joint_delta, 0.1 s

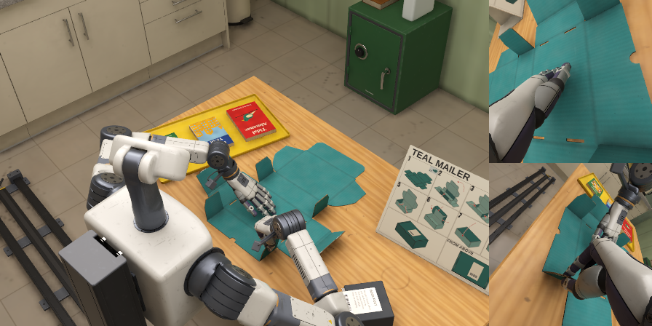R joints 38 33 -56 122 57 -71 -13, 405 -14 61, 9 0 -100, 17 98 2, 0, tips 15 38 124, 17 51 126, 6 44 69, -10 40 61, -20 39 55. L joints 62 54 -82 102 79 -54 -21, 498 195 7, -5 18 -98, -39 90 18, 30, tips 55 -104 74, 26 -142 99, 4 -155 100, -17 -145 97, -40 -123 85. Torso joints 682. Base. Camera -428 -854 1500, 49 54 -68, 70 -71 -6

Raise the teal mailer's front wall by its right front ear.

R508498503490512495496500t503523491i504477489m500500497r500501497l500500499 L509475483477487455516485t500500500i500498497m500527523r500500500l500500501 B500500500
